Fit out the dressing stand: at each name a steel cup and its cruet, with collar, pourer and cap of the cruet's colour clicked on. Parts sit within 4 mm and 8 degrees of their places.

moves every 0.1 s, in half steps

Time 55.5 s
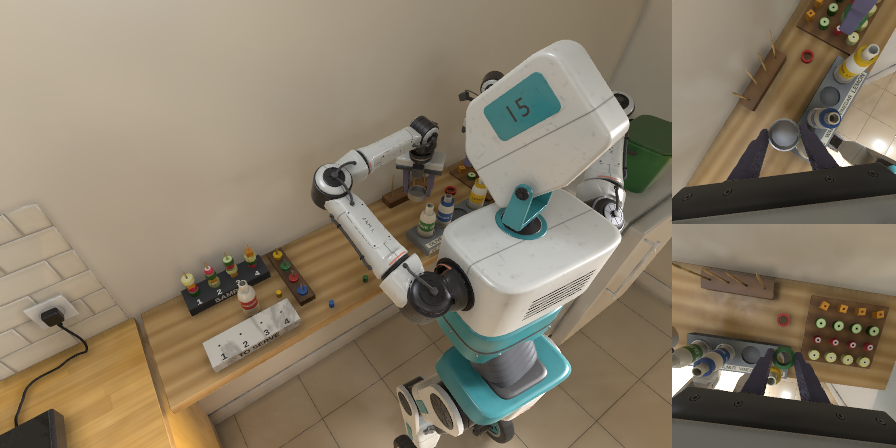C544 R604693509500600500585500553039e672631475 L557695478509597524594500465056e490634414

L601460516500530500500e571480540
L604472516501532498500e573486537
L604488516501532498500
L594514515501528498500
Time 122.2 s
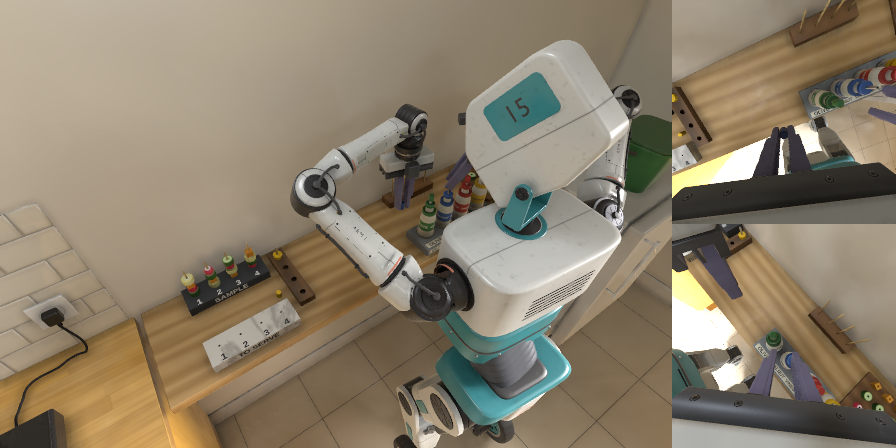C544 R576680467464592512531500595027e674627472 L539681448500600499595501530014e483624400

R596508528498532499500e582532469 L586492556e574480561
R595506526500530497500e579536467 L585490554e578484557
R593506525501530498500e573540465 L585490554e582490552
R585506523501528498500e562542466 L585492554e584496549
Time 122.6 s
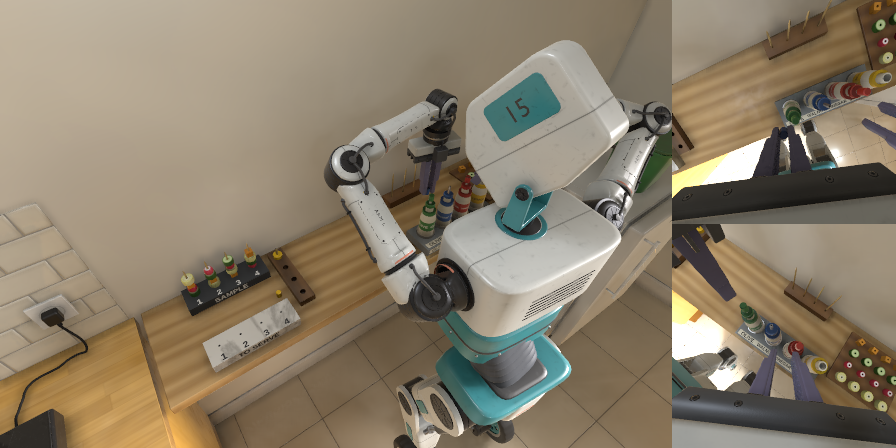C544 R597681473468592520553500585027e693635464 L559679460500600499595501530014e501621413

R572504520498524499500e547538471 L583494553e588500544
R553504515498518499500e533528478 L574502548e579506537
R535504511500512497500 L559510541
R516502506 L538520526
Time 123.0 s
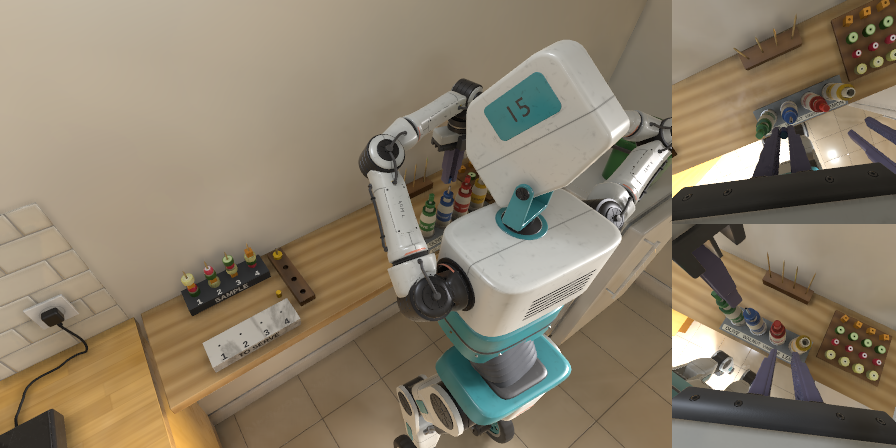C544 R610682477471593524565500576027e701642459 L575679471500600499595501530014e519622422

R504500501 L515524513
L503516505
hold
hold
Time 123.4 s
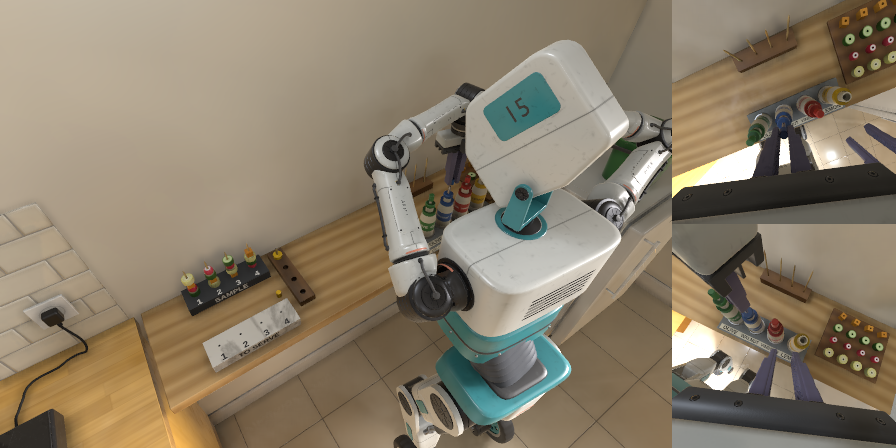C544 R611682477472593524565500576027e701642459 L577683473500600500595500530014e521624424

hold
hold
L500504500
L501510498
L498518499
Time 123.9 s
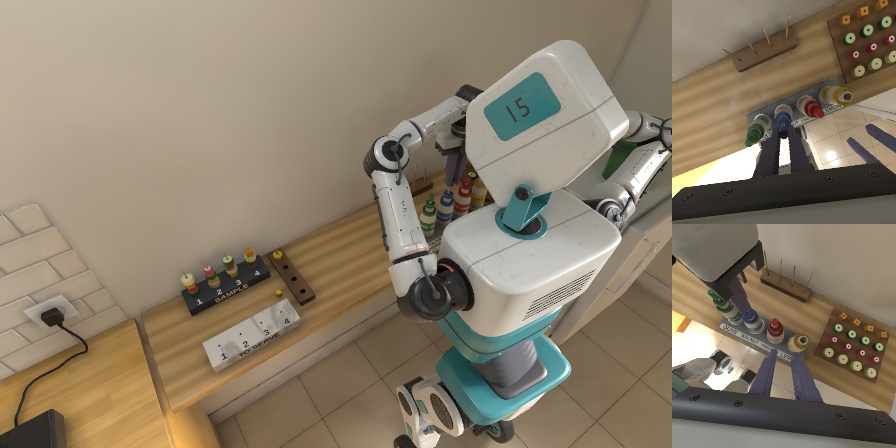C544 R611682477472593524565500576027e701642459 L578685472500600500595500530014e521624424

L498522499
L500524500
L500524500
L500524500
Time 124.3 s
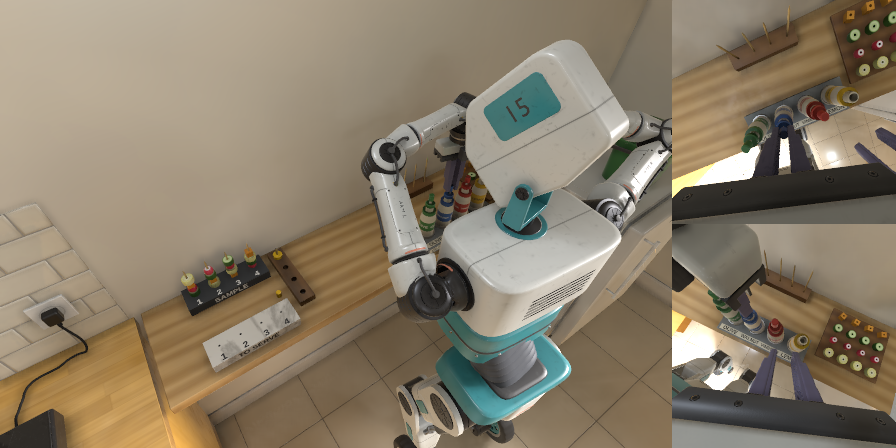C544 R611682477472593524565500576027e701642459 L577690472500600500595500530014e520626425

L498524499497500500500
L498526499
L498532499
hold
L500528497
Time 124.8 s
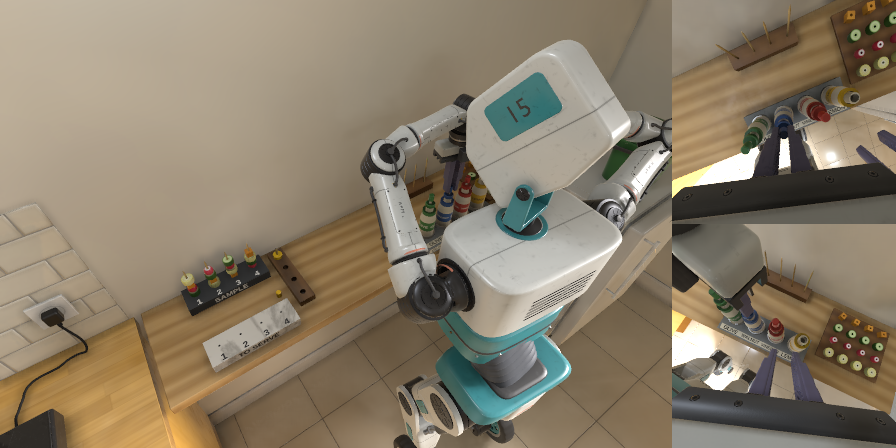C544 R611682477472593524565500576027e701642459 L577690472500600500595500530014e519627425

L500514500
L501500498499502502500
L501490498
L500482497500500500500
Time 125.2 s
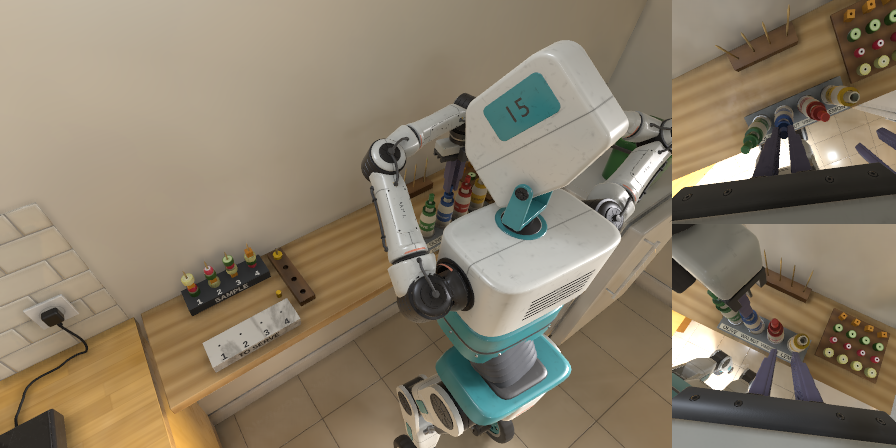C544 R611682477472593524565500576027e701642459 L577689472500600500596500529014e520627425

R500498500 L500484500
hold
hold
hold
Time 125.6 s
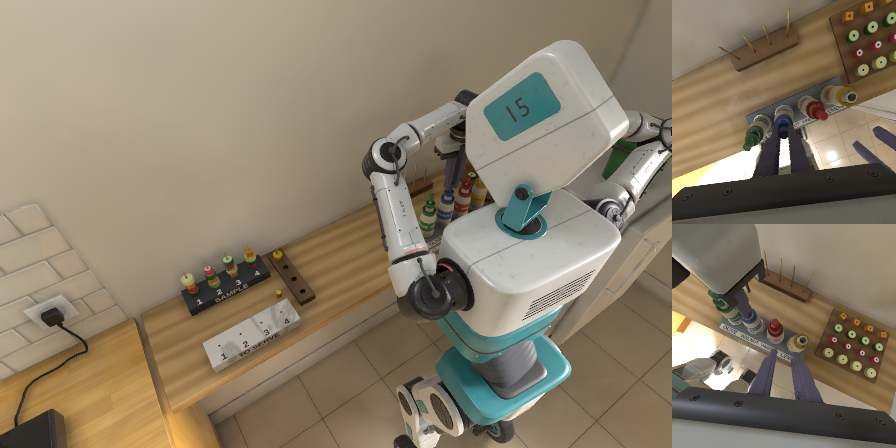C544 R611682477472593524565500576027e701642459 L577688472500600500596500530014e520626424

hold
L501504498
L503508500
L500510500
L500510500
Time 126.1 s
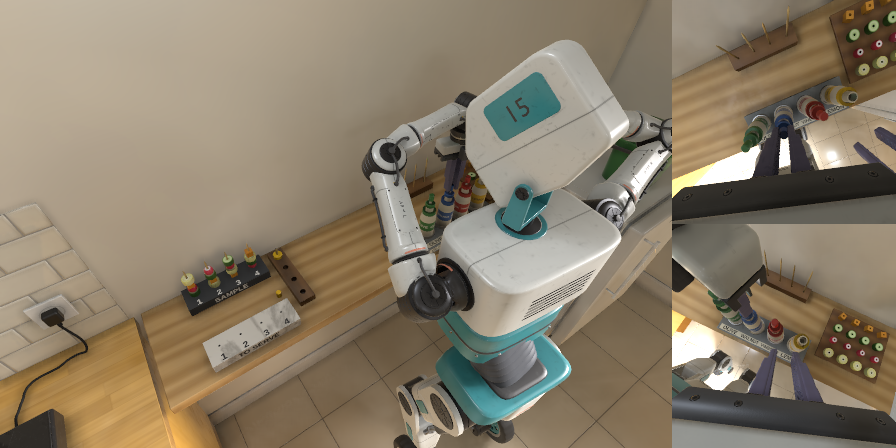C544 R611682477472593524565500576027e701642459 L578689472500600500596500529014e520627425

L500506500
L500502500
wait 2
L500500500500500500531
hold
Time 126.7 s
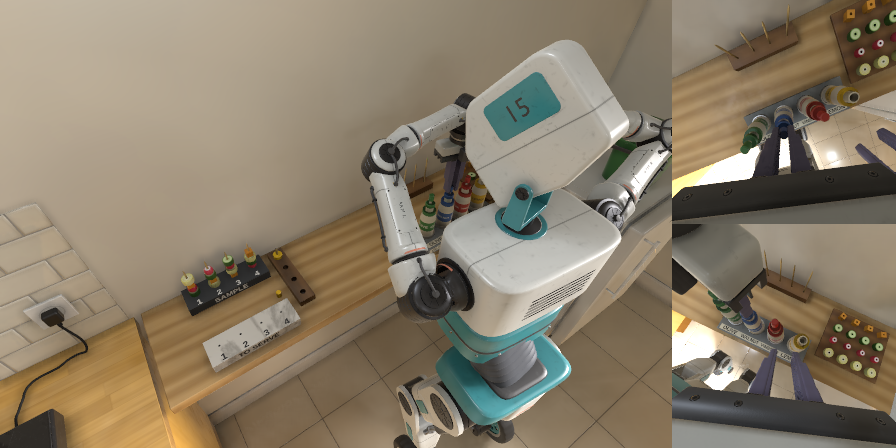C544 R611682477472593524565500576027e701642459 L578690472500600500596500530014e520627425

hold
hold
hold
hold
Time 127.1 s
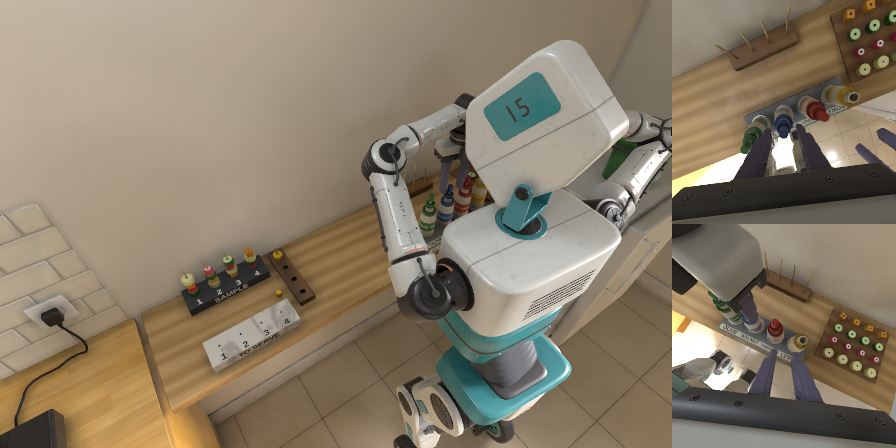C544 R611682477472593524565500576027e701642459 L578690472500600500596500529045e520627425

L496490499
L487470497e495480488
L465462492503498500500
L433472486506496502500
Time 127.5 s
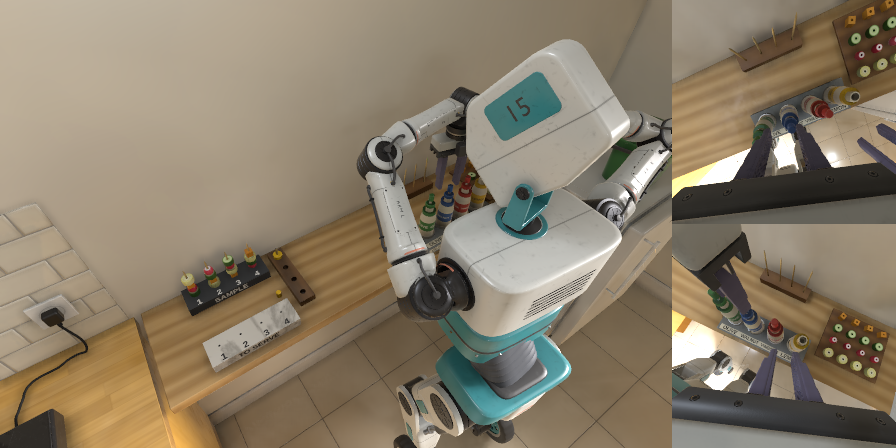C544 R611682477472593524565500576027e701642459 L572684471500600502595500530045e517624422

L409486482507494504500
L399498481507494504500
L397508480507494504500
L399516478506494505500e421504448
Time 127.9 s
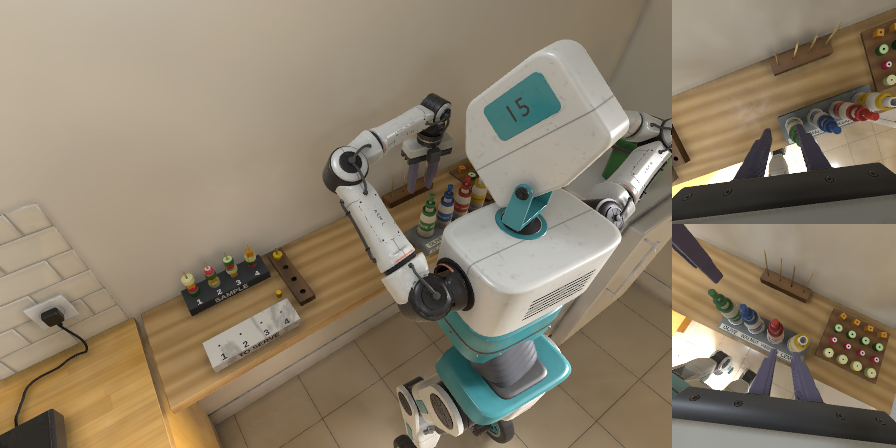C544 R611682477472593524565500576027e701642459 L549684467497600508594500535045e498623413

L399522478505494504500e428508446
L400524480506494505500
L400526480506496505500
L400526480507496504500
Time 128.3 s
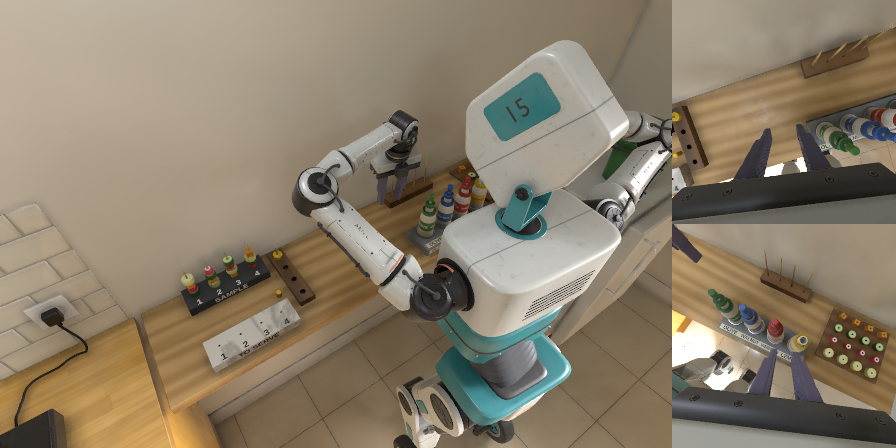C544 R611682477472593524565500576027e701642459 L527690462494599513592501538045e482626400

L399524478507494504500
L399524478506494505500e450522432
L400526480506494505500e457524433
L400524480506494505500e461530437
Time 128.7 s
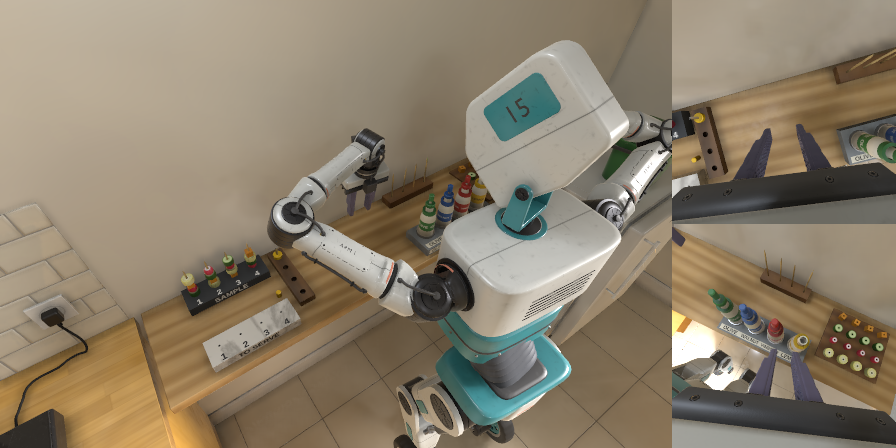C544 R611682477472593524565500576027e701642459 L504695457490598519590501543045e470632385

L399526478506494505500e464534434
L399526481507494504500e470534433
L399524481507494504500e474536434
L399524478506494505500e480534437
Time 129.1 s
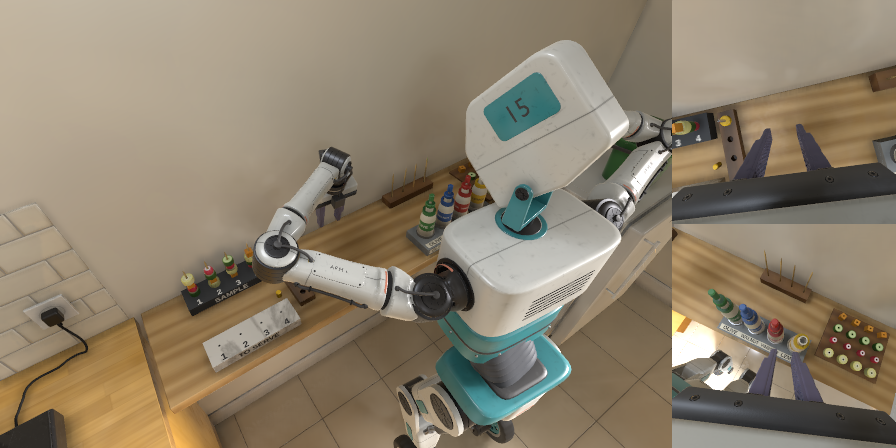C544 R611682477472593524565500576027e701642459 L481701453487596524589500547045e462640369

L399524478506494505500e484532440
L400524480507494504500e489532441
L400524480507494504500
L399524481508494506500
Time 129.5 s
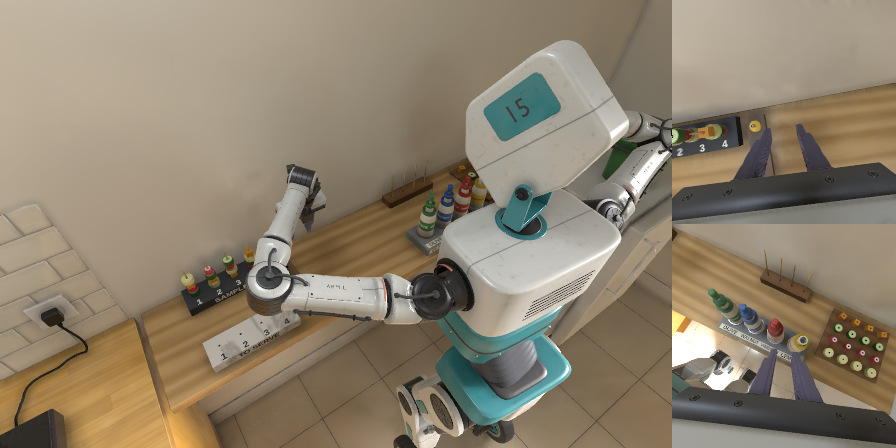C544 R611682477472593524565500576027e701642459 L459707448484595528586500550045e460648356

L404524481506494505500
L416524482506496502500
L438526487505496504500
L467528493
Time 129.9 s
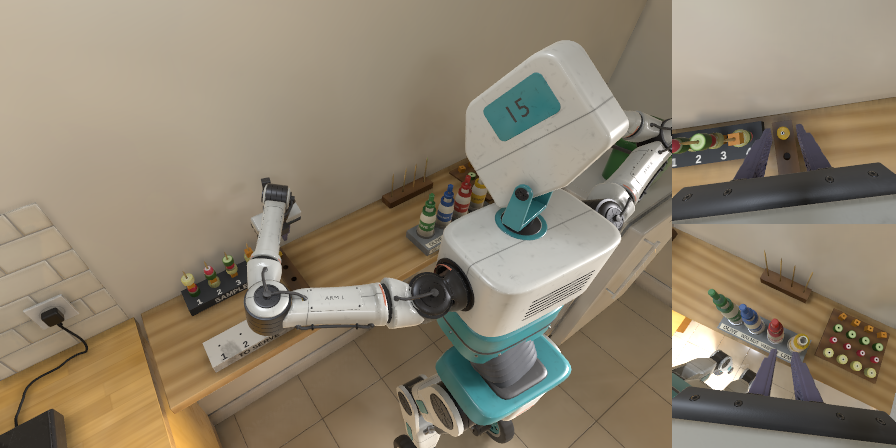C544 R611682477472593524565500576027e701642459 L442713445481593531585500553045e459653349

L487522497502498501500
hold
hold
hold
hold
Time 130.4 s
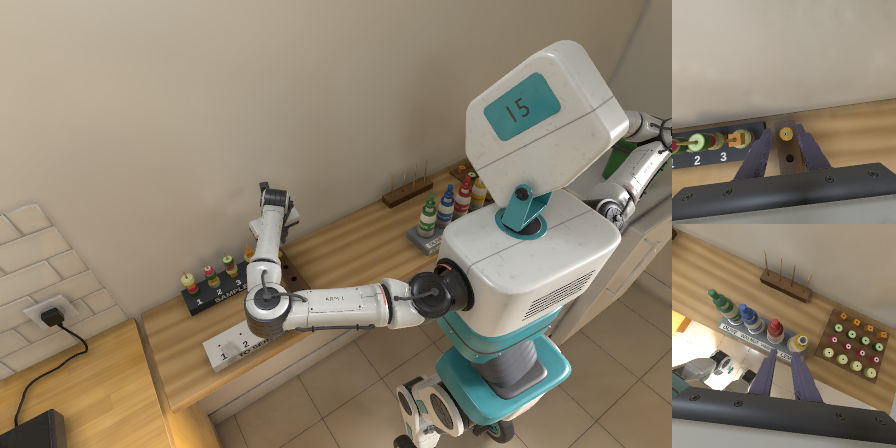C544 R611682477472593524565500576027e701642459 L442715444480593531584500554045e459654348

L502528504
L502556504
L502558501
L500544500
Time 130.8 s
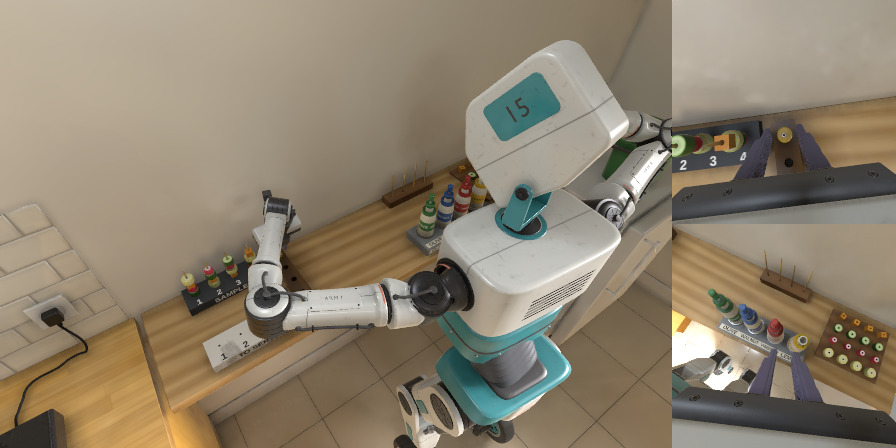C544 R611682477472593524565500576027e701642459 L442724445480593531584500553045e459656349

L500524500
L501508498
hold
hold
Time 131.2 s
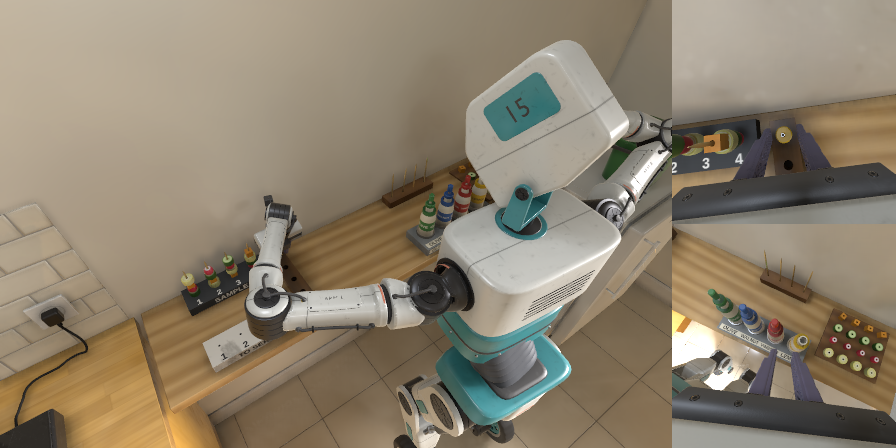C544 R611682477472593524565500576027e701642459 L442727445480593531584500553045e459657349

L500500500500500500460
L499500502500500500460
L500500500500500500460
L500500500
hold
L500500500500500500471
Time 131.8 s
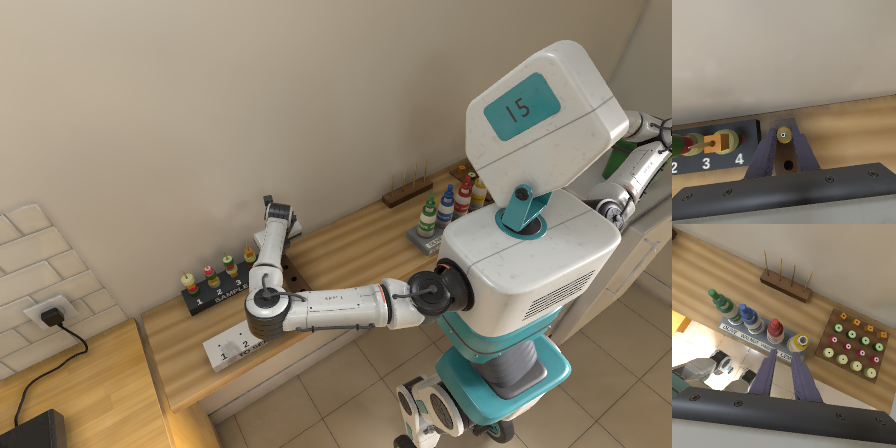C544 R611682477472593524565500576027e701642459 L442727445480593532584500553028e459657349

L500496500
L500478500e501488498
L506458499
L530446499
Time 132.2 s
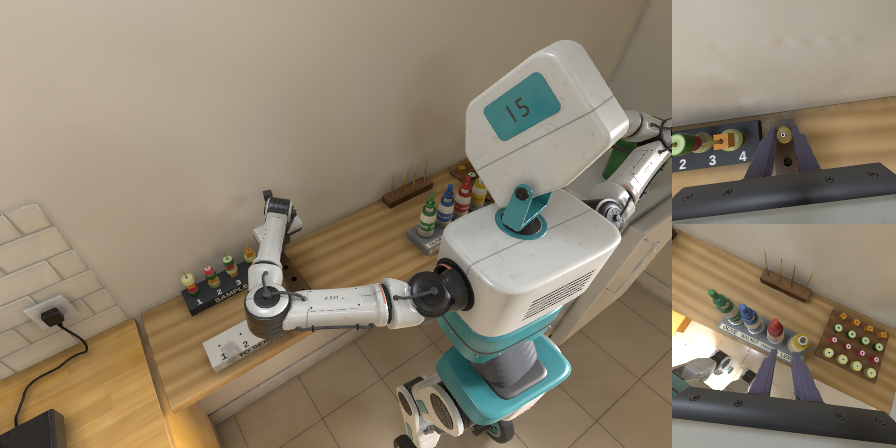C544 R611682477472593524565500576027e701642459 L443721445480593532584500553028e459655349

L552442496
L569440495
L576440496
L579442495
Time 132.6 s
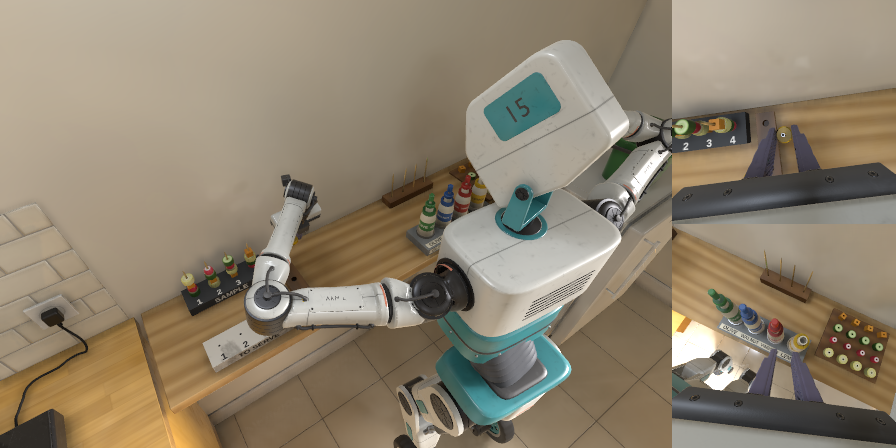C544 R611682477472593524565500576027e701642459 L459707444480593532584500554028e459652348

L576444496
L569450495
L558456496e504472517
L544468497e504474511
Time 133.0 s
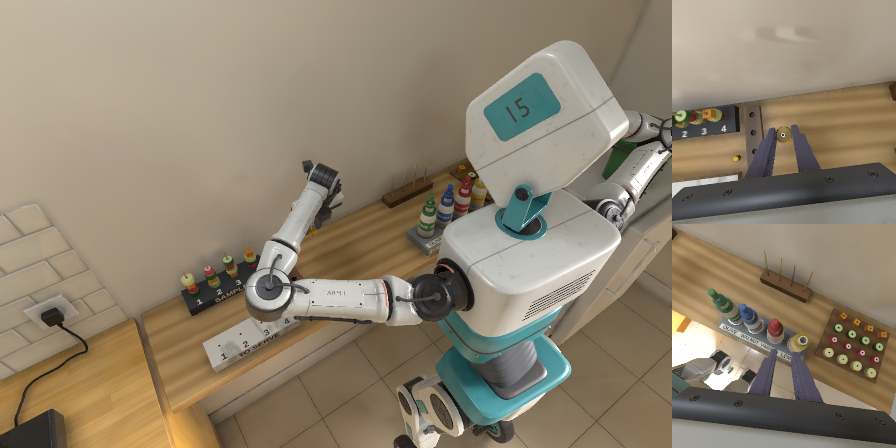C544 R611682477472593524565500576027e701642459 L473696443480593532584500554028e460647352

L530480499
L514490499
hold
hold
L499500502
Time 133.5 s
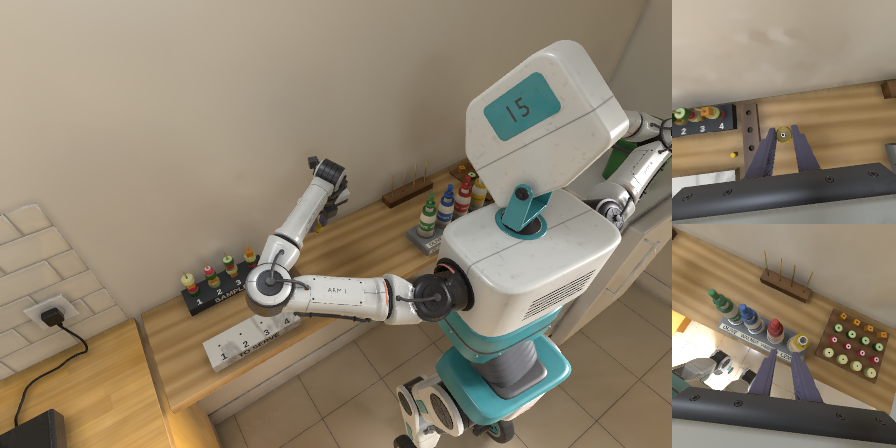C544 R611682477472593524565500576027e701642459 L476694443480593531584500553028e460645353

B499500499
B495500490
B489500475
L503498500 B481501458
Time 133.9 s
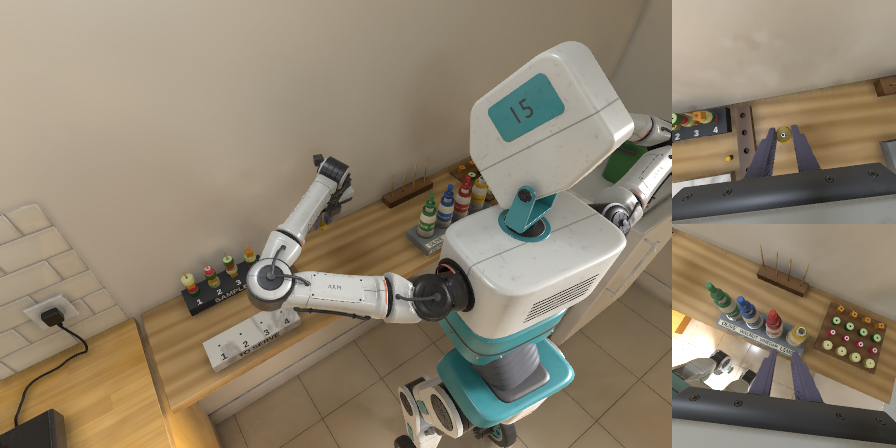C544 R617682473473593525569500573027e705642453 L481695446482593532587500549028e461645356

R504500498 B475501446
L503498500 B473501439
L502500501502502501500 B473502438
R500500500 B475502443
